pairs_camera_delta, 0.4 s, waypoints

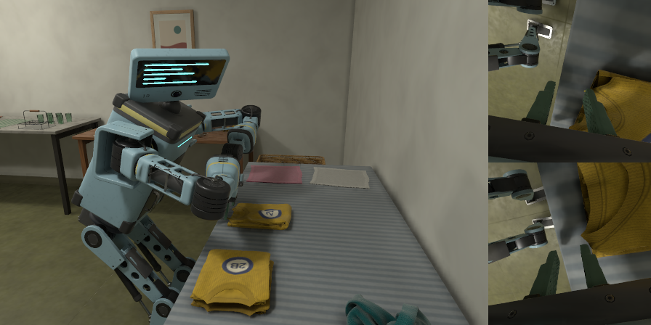R -89 199 1313, -7 93 37, 99 12 -12, 30. L -70 163 1434, -11 99 6, 98 12 -13, 40. Base. Camera 1388, -1 -96 -29

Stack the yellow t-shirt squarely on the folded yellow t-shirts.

R: position x=-2 y=-26 z=-14 rotation rx=+0.2 ry=+0.3 rz=-1.0 grip=+20 | L: position x=+0 y=-29 z=-1 rotation rx=+6.8 ry=+0.9 rz=-3.5 grip=+10 | base forward=+0 left=+0 turn_left=+0.0
